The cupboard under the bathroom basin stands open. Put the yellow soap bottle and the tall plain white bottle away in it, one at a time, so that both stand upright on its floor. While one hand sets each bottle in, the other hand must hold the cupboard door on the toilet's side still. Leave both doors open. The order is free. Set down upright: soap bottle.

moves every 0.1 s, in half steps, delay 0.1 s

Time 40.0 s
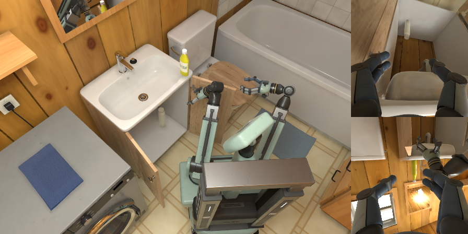C556 R595780498411521540459500409055t500463645i512536647m488536647e642785457 L520817502449580532446500416083t500551646i512451646m488451647e547785465

R500438500e500440500 L500438500e500440500
R500440500e500442500 L500440500e500442500
R500446500e500448500 L500446500e500446500
R500450500e500450500 L499450502e500450500
R500444500e500444500 L499444502e500444500
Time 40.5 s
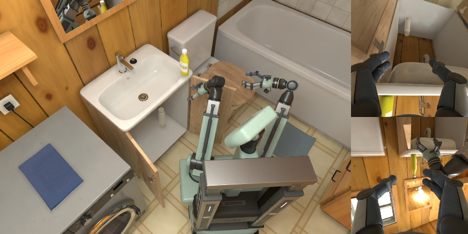C556 R595770497411521540459500409055t500463645i512536647m488536647e642776457 L520807502449580532446500416083t500551646i512451646m488451647e547776465

R499442502e500442500 L499442502e500442500
R499438502e500438500 L500438500e500438500
R499434502e500436500 L500436500e500436500
R500434500e500434500 L500434500e500436500
R500434500e500434500 L500434500e500434500
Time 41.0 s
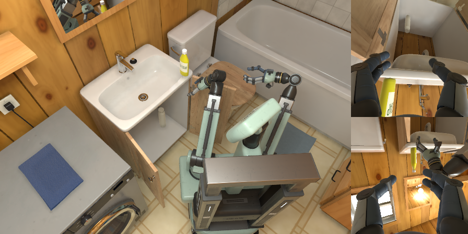C556 R595758498411521540459500409055t500463645i512536647m488536647e642765457 L520796502449580532446500416083t500551646i512451646m488451647e547765465

R500436500e500436500 L500436500e500436500
R500440500e500442500 L500440500e500440500
R500450500e500450500 L500450500e500448500
R500462500 L500462500
R500474500e500476500 L499476502e500476500
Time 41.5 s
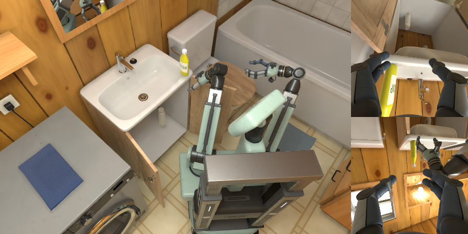C556 R595746497411521540459500409055t500463645i512536647m488536647e642751457 L520783502449580532446500416083t500551646i512451646m488451647e547751464

hold
R499492502 L499492502
hold
hold
hold
R496504502498500496500 L503492503
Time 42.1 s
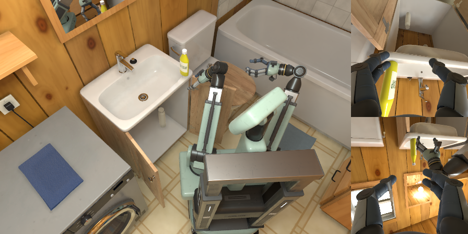C556 R595745498411521540459500409055t500463645i512536647m488536647e642750457 L520782502449580532446500416083t500551646i512451646m488451647e546750465

R492512503497500492500 L505484507501502498500
R486524507493500486500 L508472515501506498500
R479538509491500479500 L510460525500510500500
R470554514486500470500 L509448539500514500500
R464568517484500463500 L505440552500516500500
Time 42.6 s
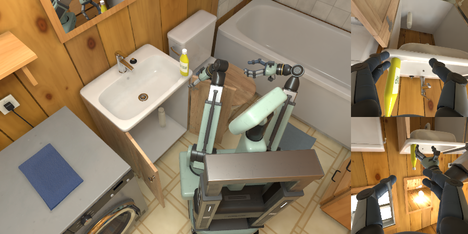C556 R593749499413529539459500409055t500463645i512536647m488536647e640749458 L521778504450580534444500417083t500551646i512451646m488451647e547747466

R459578520481500457500 L496438563498518499500
R456584520479500453500 L487442568497518497500
R456586520478500452500 L475452566
R456588520476500451500 L462462562
R457588519476500451500 L455474556501504498500
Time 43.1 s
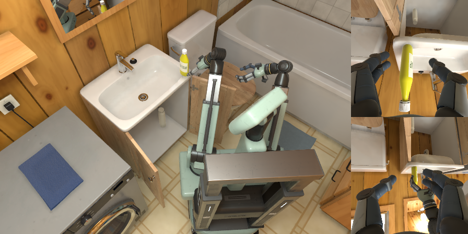C556 R584768503427560533459500409055t500463645i512536647m488536647e626748465 L519767518455581538435500424083t500551646i512451646m488451647e543734477

R457586519478502452500 L447482549t500494500i500505500m500505500
R462578517479502453500 L449490544
R463570516481502457500 L453494539t500489500i500511500m500510500
R470558514484500463500 L461496533t500499500i500502500m500501500
R475548510488500471500 L467496527t500495499i500505500m500504500
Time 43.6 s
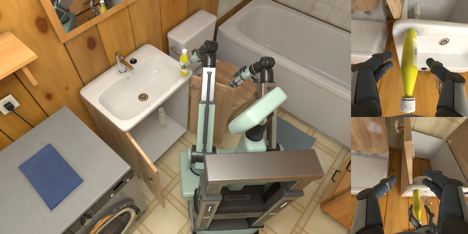C556 R578783505447581524458500409055t500463645i512536647m488536647e613749472 L510764526456581538435500424069t500543646i512457646m488457647e537732483

R482536508491500479500 L475496520t500496500i500509500m500509500
R488524505493500486500 L481498516t500489500i500512500m500512500
R493512502497500492500 Lt500488500i500512500m500512500
Lt500488500i500512500m500512500
R499502502 Lt500488500i500512500m500512500
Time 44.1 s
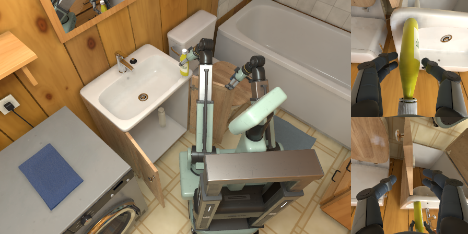C556 R575789507458588519458500409055t500463645i512536647m488536647e604751476 L506764529456581538435500424047t500533646i512469646m488469647e532731487

Lt500493500i500504500m500505500
Lt500494498i500504499m500503499
R500498500 Lt500488495i500509497m500507497
Lt500484494i500513496m500511496
hold
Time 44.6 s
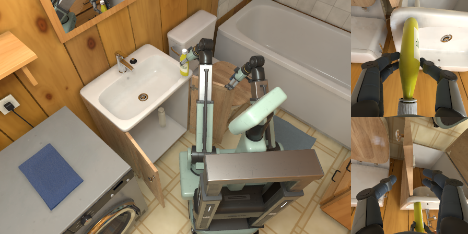C556 R575789507458589519458500409055t500463645i512536647m488536647e603751476 L506764529456581539435500424034t500526645i512474646m488475646e532732487

R501498498 Lt500483495i500515496m500513497
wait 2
R501506498500500497500 L500490500
R500518500497500495500 L502484501499500502500
R500540500495500490500 L506470500
R500556500493500486500t500505500i500495500m500495500 L513460498
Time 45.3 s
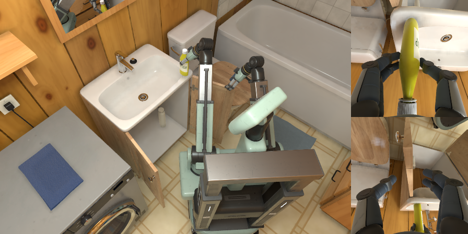C556 R575791507459589519458500409055t500463645i512536647m488536647e603751476 L506764529456581538435500424033t500526645i512475646m488476646e532731487

R500564500493500486500i500496500m500497500 L529452494502502501500
R500564500495500485500i500496500m500496500 L549452489
R500552500495500488500t500505500i500495500m500495500 L571458482500504500500
R500538500495500490500t500510500i500489500m500489500 L583464477500504500500
R498522499t500505500i500495500m500495500 L584480469500506500500
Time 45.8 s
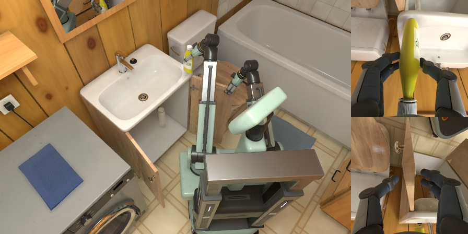C556 R575803507467593515458500409044t500469645i512530647m488531647e600759477 L514756528456581539434500425033t500526645i512475646m488476646e538724487

Rt500505499i500496499m500496499 L577494466500506500500
Rt500504500i500496500m500496500 L560508464500506500500
Ri500498500m500498500 L544516464500506500500
Rt500507498i500494499m500495499 L528518471
Rt500503500i500496500m500496500 L517516477
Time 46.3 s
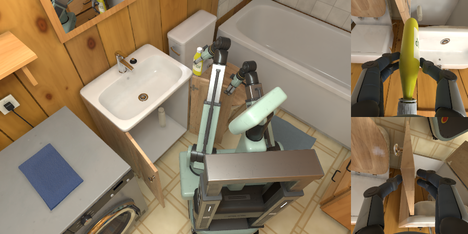C556 R575805506469594514458500409028t500478645i512523646m488523646e598761478 L527756521457581541431500428033t500526645i512475646m488476646e549724480

Rt500504500i500496500m500496500 L509510487
Ri500497501m500497501
Rt500503501i500496501m500496501
Ri500496500m500496500
Rt500504499i500496499m500496499
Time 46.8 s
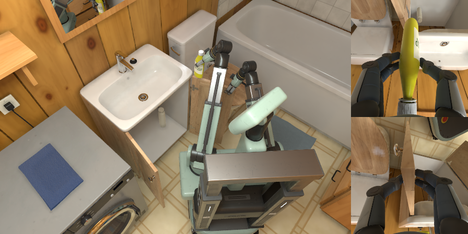C556 R575805506469594514458500409017t500483646i512517647m488517647e598761478 L528758519457581541430500428033t500526645i512475646m488476646e550727477

R500498500t500510496i500492497m500492497
Rt500513494i500490496m500490496 L501498498
Rt500516493i500488495m500488495 L504504493498502499500
Ri500488495 L505512485
L504528474
L500544463501498498500
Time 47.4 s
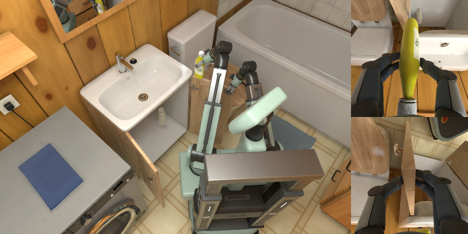C556 R575805507469594514458500409013t500485645i512515646m488515646e598761478 L529760517458581541430500429033t500526645i512475646m488476646e550728476

Ri500488496 L492568451501494498500
L484588444500486500500
L477606444500478500500
L473618448500470500500
L475626455500464500500
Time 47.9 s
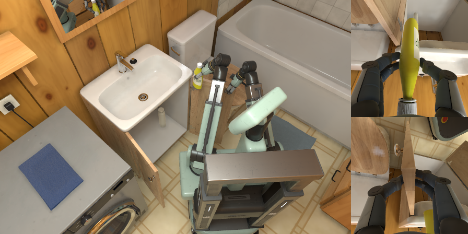C556 R575805507469594514458500409013t500485645i512515646m488515646e598761478 L526777508455581537437500422033t500526645i512475646m488476646e549745467

L479630463498458499500
L481632470498454499500
L480632477500450500500
L476630482500450500500
L469628487500450500500
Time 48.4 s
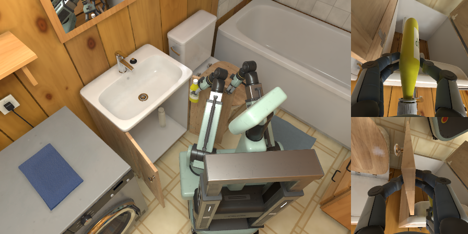C556 R575805507469594514458500409013t500485645i512515646m488515646e598761478 L521801502446581524460500408033t500526645i512475646m488476646e549763467

L457626492500452500500
L446624498500454500500
L431618504500458500500
L421614506500464500500
L414610508500470500500
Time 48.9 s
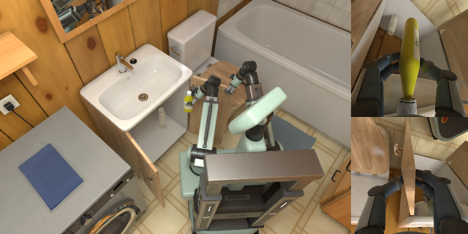C556 R575805507469594514458500409013t500485645i512515646m488515646e598761478 L510828501441581504493500400033t500526645i512475646m488476646e542787475

L410608507501476498500
L410608507501482498500
L411608505501486498500
L417610505500490500500
L423614507
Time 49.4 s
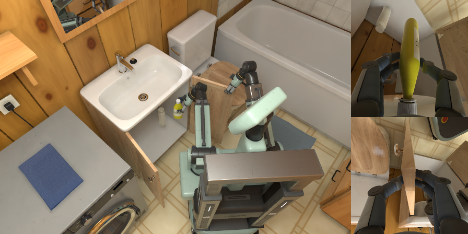C556 R575805507469594514458500409013t500485645i512515646m488515646e598761478 L494848502442581497506500400033t500526645i512475646m488476647e531800479

L430618508500496500500
L433622511
L436624511500498500500
L437624512
L438624510
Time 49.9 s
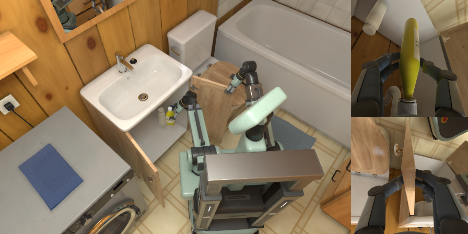C556 R575805507469594514458500409013t500485645i512515646m488515646e598761478 L479875504441581495508500400033t500526645i512475646m488476647e518823483

L440624512
L440624512
L440624512
L440626512
L441626513
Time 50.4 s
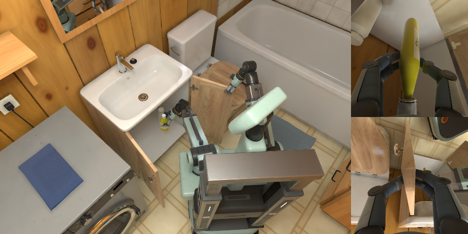C556 R575805507469594514458500409013t500485645i512515646m488515646e598761478 L467900507441581495509500400033t500526645i512475646m488476647e508843487

L441626513
L441624513
L444618513
L448610511
L456598512
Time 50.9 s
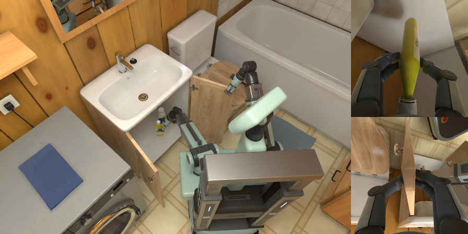C556 R575805507469594514458500409013t500485645i512515646m488515646e598761478 L456923509441581495509500400033t500526645i512475646m488476647e500860491

L464586508
Ri500487495 L472572508
L480558504
L487544502
L493530502
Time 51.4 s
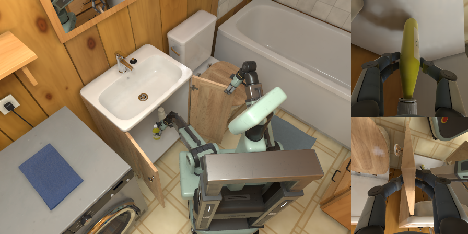C556 R575805507469594514458500409013t500485645i512515646m488515646e598761478 L449940511441581495508500400033t500526645i512475646m488476647e493877494

hold
L498506499
hold
hold
hold
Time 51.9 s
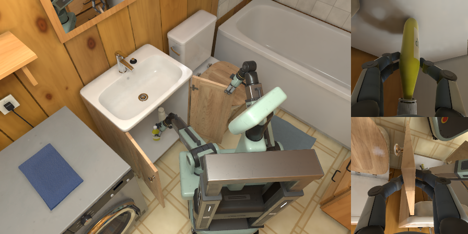C556 R575805507469594514458500409013t500485645i512515646m488515646e598761478 L449942511442581495508500400033t500526645i512475646m488476647e492879494

hold
L502498501
L502502501501502498500
L502506501
L500508500
L500510500
L500510500
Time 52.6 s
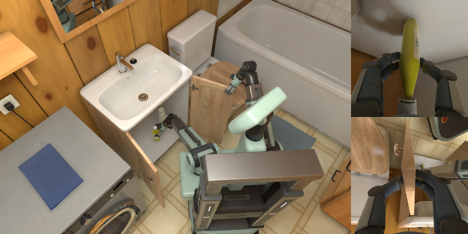C556 R575805507469594514458500409013t500485645i512515646m488515646e598761478 L449944511442581496508500400033t500526645i512475646m488476647e492880494

L500510500
L500508500
R500498500 L500496500
hold
hold
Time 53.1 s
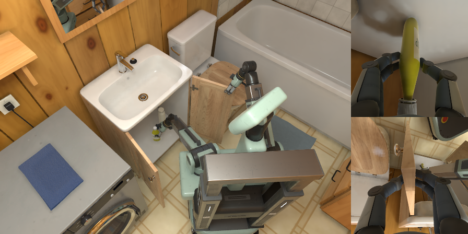C556 R575805506469594514458500409013t500485645i512515646m488515646e598761478 L449945511442581496507500400033t500526645i512475646m488476647e492881494

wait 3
L503496500t500486496i500514496m500511497
L506498500t500493499i500506499m500505499
L510492501t500501500i500499500m500499500
L516486500t500502500i500497500m500497500
L527474502t500504500i500495500m500495500
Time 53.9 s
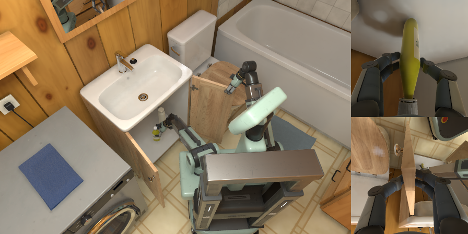C556 R575805506469594514458500409013t500485645i512515646m488515646e598761478 L449945511442581496508500400037t500528646i512474647m488475647e492881494

L541464504t500512500i500487500m500486500
L561452505t500522499i500481500m500477499
L575444504t500517500m500482500
L582440499m500490500
L583440489
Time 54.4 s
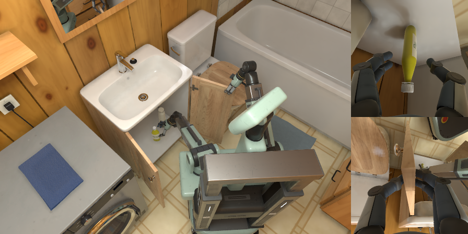C556 R575805506469594514458500409013t500485645i512515646m488515646e598761478 L459937512442581496507500400076t500547646i512455647m488454647e500875494

L586438476499500502500
Rt500511495i500490496m500492497 L592434463
Rt500504499i500497499m500497499 L600430454
Rt500499500i500501500m500501500 L602428448
Rt500497500i500503500m500503500 L601432447
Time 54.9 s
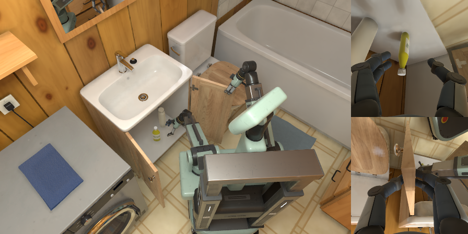C556 R575805506469594514458500409015t500484645i512516646m488516646e598761478 L479923505441581496507500400078t500548646i512453647m488453647e518861486

Rt500495500i500505500m500505500 L595440447
R500490500502500501500t500482500i500518500m500518500 L584450451500500497500
R501480498502500504500t500482500m500516500 L571460458
R501460498503500508500t500487500i500512500m500512500 L553472466
R503442500505500512500i500505500m500505500 L536482476
